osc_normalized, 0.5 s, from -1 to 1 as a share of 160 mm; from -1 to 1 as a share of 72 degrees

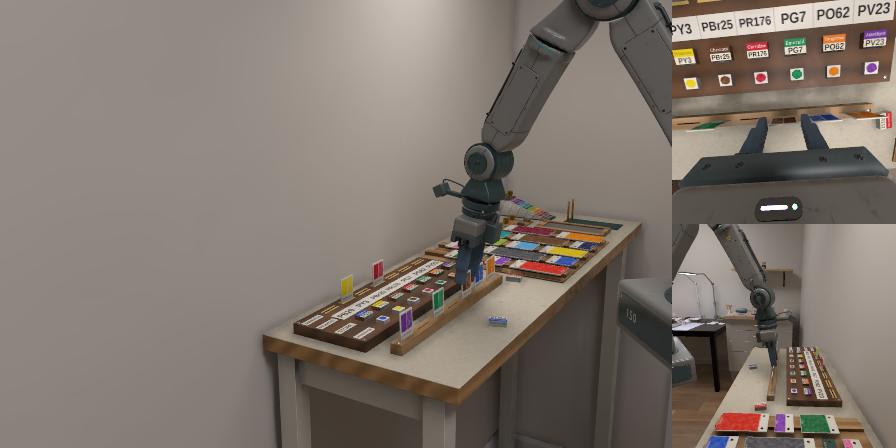R 402 -263 44, 13 -10 -99, -64 -77 0, 47. Base. Camera 756 1027 491, -8 -96 -25, -100 9 -2

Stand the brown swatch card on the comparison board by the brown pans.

[-0.001, 0.001, -0.003, 0.000, 0.000, -0.004, 0.34, 0.000, 0.000, 0.000]
